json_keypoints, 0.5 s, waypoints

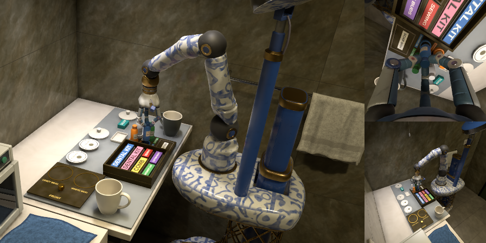R 396 -65 970, -1 0 -100, 100 0 -1, 16, tips 0 -17 145, 14 8 145, -13 7 145. Base. Camera -69 1313 1798, 19 -85 -48, -95 -28 11
{"arm": {"points": [397.1, -64.8, 1089.7, 377.4, -64.8, 970.0, 413.7, -64.7, 969.5], "thumb": [0.0, -17.3, 145.5], "index": [13.7, 7.9, 145.0], "middle": [-13.5, 7.4, 145.0]}, "base": [0.0, 0.0, 0.000]}

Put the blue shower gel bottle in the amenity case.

{"arm": {"points": [395.3, -65.1, 1086.3, 384.8, -64.6, 966.3, 406.4, -64.5, 966.4], "thumb": [0.0, -11.5, 143.0], "index": [5.9, 3.7, 140.8], "middle": [-5.6, 3.3, 140.9]}, "base": [0.5, -0.4, 0.000]}
